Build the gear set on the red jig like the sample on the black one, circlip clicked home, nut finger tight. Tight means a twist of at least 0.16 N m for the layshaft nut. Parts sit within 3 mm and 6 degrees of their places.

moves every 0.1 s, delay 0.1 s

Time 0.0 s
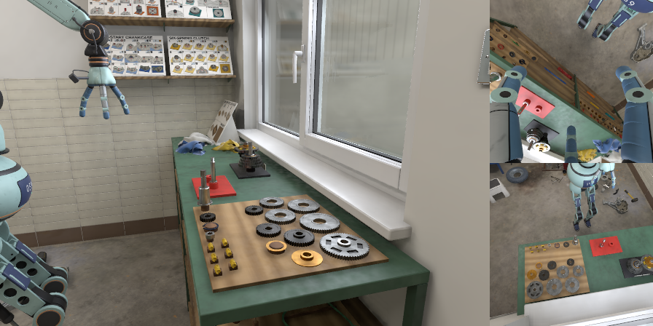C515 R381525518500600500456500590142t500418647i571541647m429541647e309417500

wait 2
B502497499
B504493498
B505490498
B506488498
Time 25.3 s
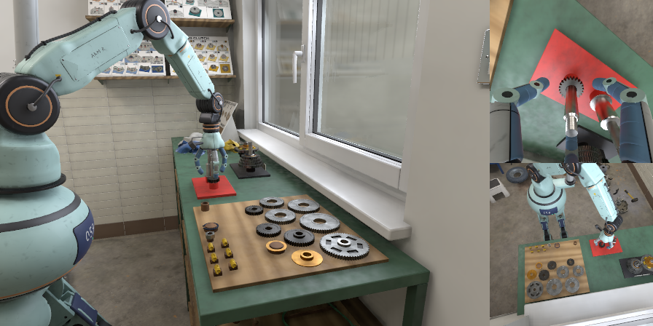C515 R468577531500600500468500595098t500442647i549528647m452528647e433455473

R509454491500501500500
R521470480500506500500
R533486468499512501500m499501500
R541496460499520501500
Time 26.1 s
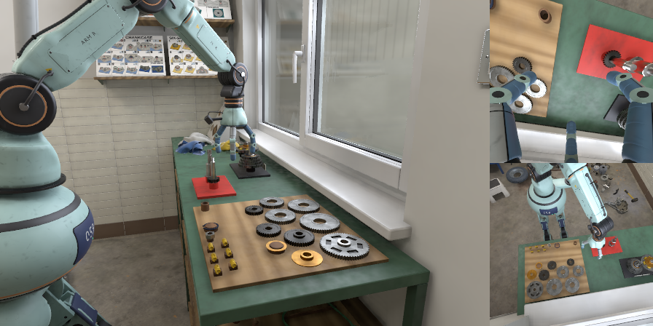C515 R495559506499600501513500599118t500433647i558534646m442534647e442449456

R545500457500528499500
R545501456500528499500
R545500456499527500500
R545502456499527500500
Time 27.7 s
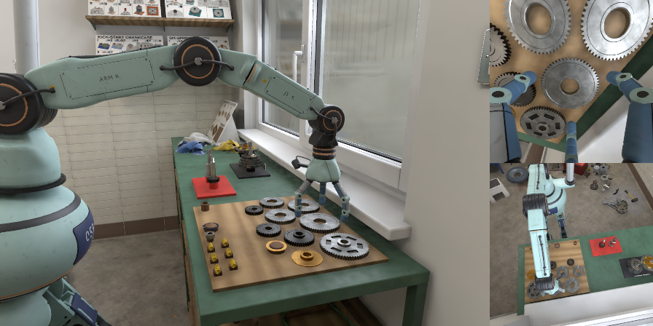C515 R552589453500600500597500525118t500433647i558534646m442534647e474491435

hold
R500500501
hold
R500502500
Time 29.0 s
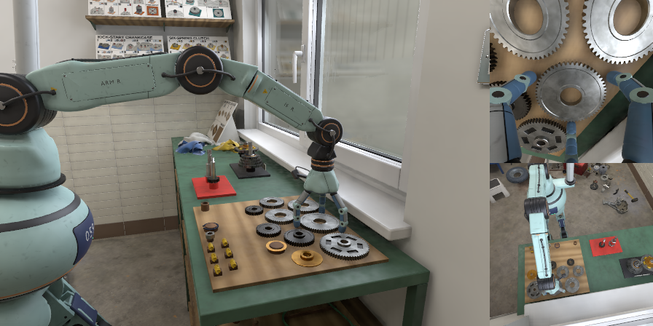C515 R551596453500600500597500523118t500433647i558534646m441534646e475495435

hold
Rt500511500i489494500m511494500
Rt500503501i493495501m507496501
Rt500518500i474484498m526485499
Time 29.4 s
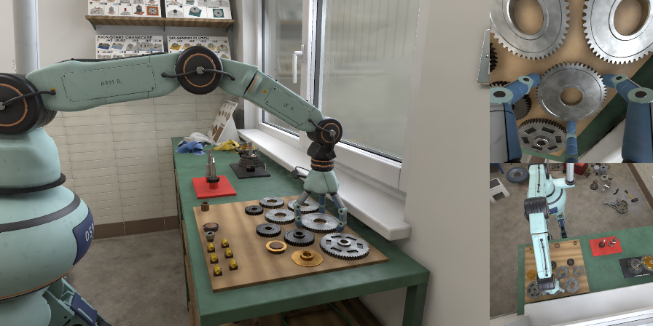C515 R551596453500600500597500523104t500439647i551530646m448530646e475495435

Rt500533496i457475489m543475490
Rt500539493i453473485m547473486
hold
Ri454473485
Rt500537494
R500497500
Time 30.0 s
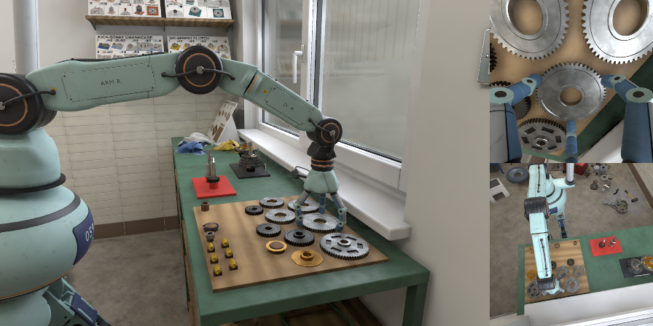C515 R551596453500600500597500523100t500441647i549529647m449529646e475495435

R499489500
R499473501
R497459503
R492447509
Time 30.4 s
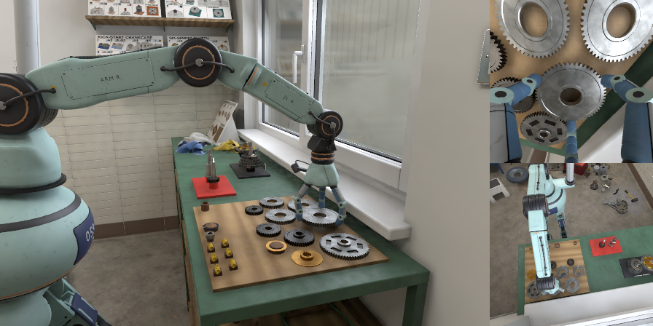C515 R550587453500600500597500523100t500441647i549529647m450529646e473487435

R485443517500499500500
R476449528500496500500
R469459536500494500500
R464471541500493501500
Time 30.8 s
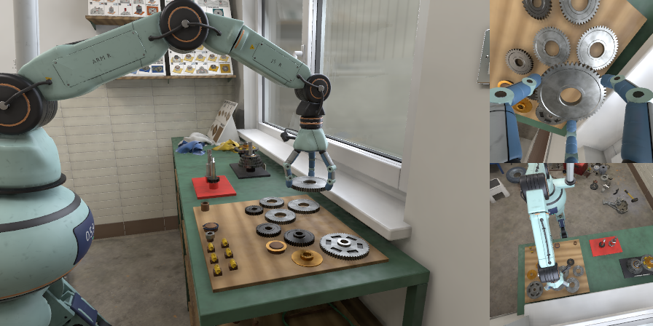C515 R541566464501600500596499528100t500441647i549529647m450529646e464467439

R461479544500492501500
R460487547500491501500
R460492547500492500500
R459496547500492501500i455472485m546472486
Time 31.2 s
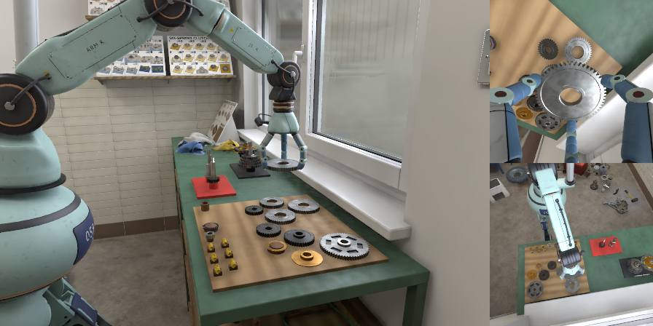C515 R523560484501600500592499540100t500441647i549529647m450529646e454457448

R459497547500492501500
R459498547500491500500
R460498546500492500500
R459498547500492501500
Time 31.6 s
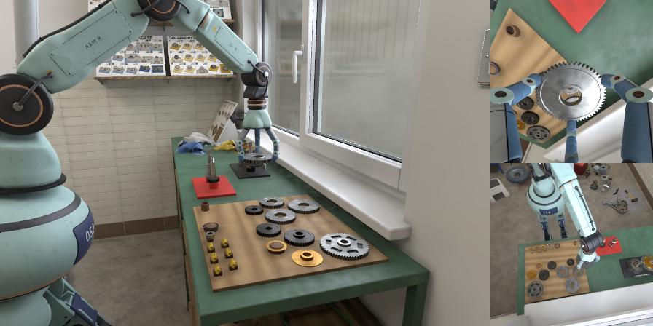C515 R505560504501600499586500551100t500441647i550528647m450529647e446453457

R459498547501492501500
R459498547501492501500
R460498546500492500500
R460498547500492500500m545471486
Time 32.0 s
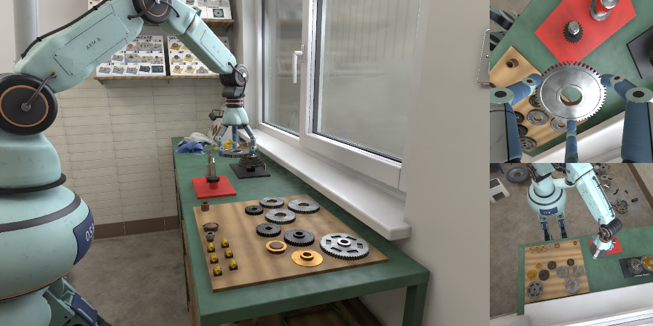C515 R486560524501600500579500561100t500441647i550528647m450529647e438453466

R460499546501492501500
R461498546501493501500
R464498541500494500500
R471498532
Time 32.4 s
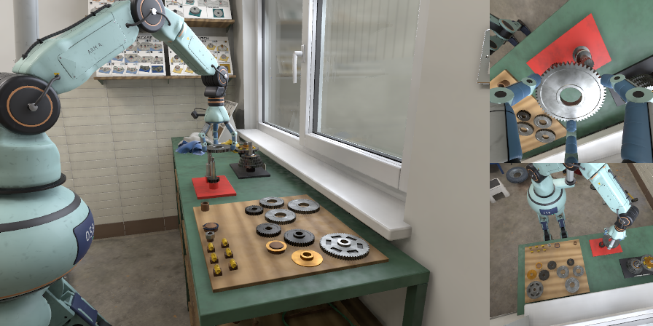C515 R469560544500600499572500569100t500441647i549528647m450529647e430457477

R481498522501499500500
R491497511
hold
hold
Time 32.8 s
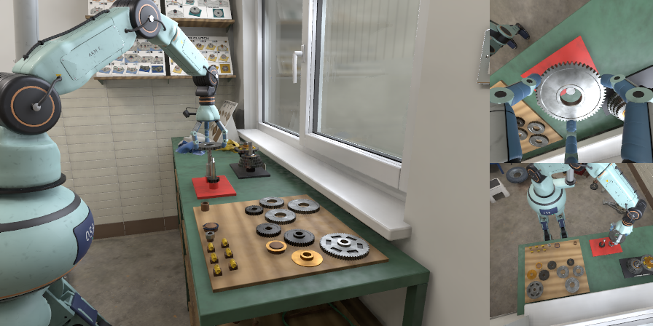C515 R463560550500600500571500570100t500441647i549528647m450529647e428459480

hold
R500508500
R500518500
R500524500
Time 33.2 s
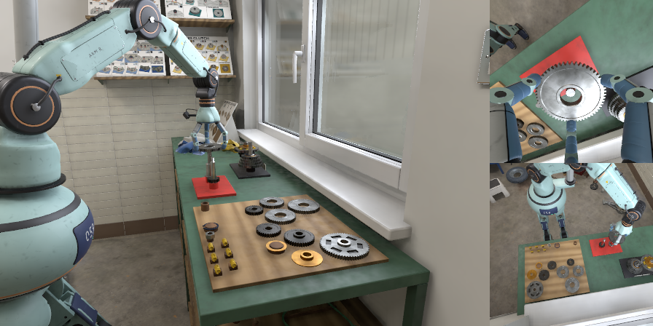C515 R463564550500600500571500570100t500441647i549528647m450529647e428461481

R500524500500501500500
R500522499
R500517500
R500512500
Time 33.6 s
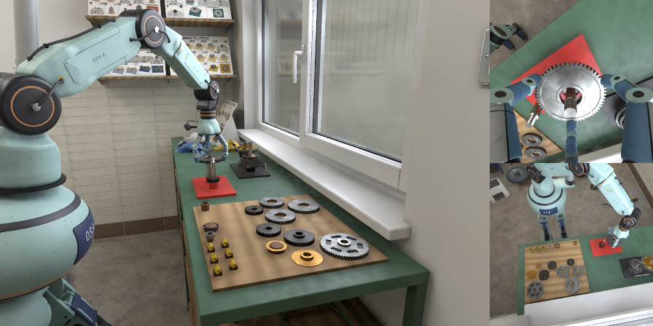C515 R463575550500600500572500569100t500441647i549528647m450529647e430466483

R500509500
R500510499m544470486
R500514500
R500517500
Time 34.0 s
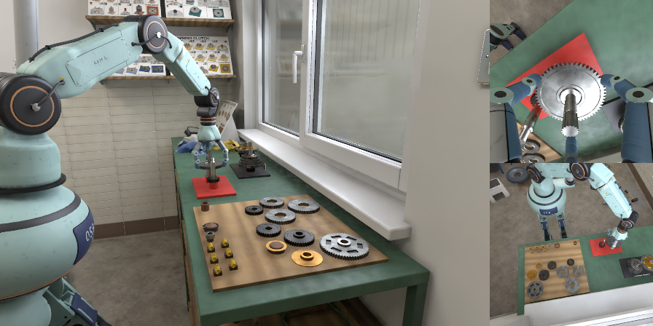C515 R463581550500600500572500569100t500441647i549528647m449528647e431469485

R500518500
R500515499
R500511499
hold
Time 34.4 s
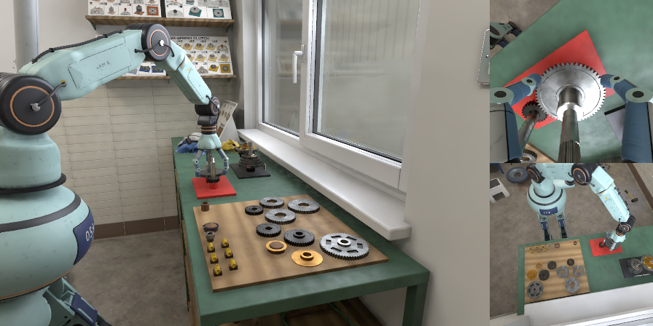C515 R464588550500600500572500569100t500440647i549528647m449528646e432474486

R500499500
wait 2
R499500500t500528498i466477492m535477493
Rt500510500i488492500m512492500
R500499500t500499500i501501500m499501500
R500497500t500497500i502502500m497502500
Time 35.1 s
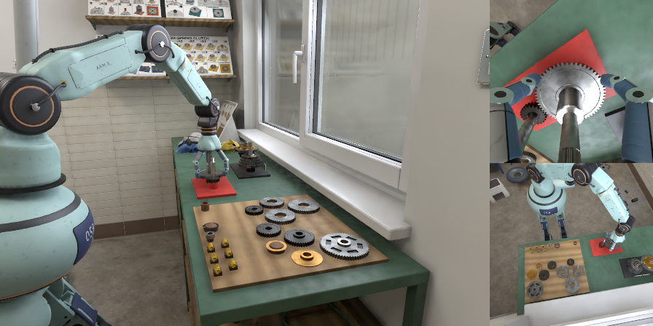C515 R464588550500600500572500569103t500439647i550528647m448529647e432474487

R500489500t500496500i504503500m496502500
R500478499t500493500i508505500m493505500
R500462499t500495500i506504500m496503500
R500450499t500498500i504502500
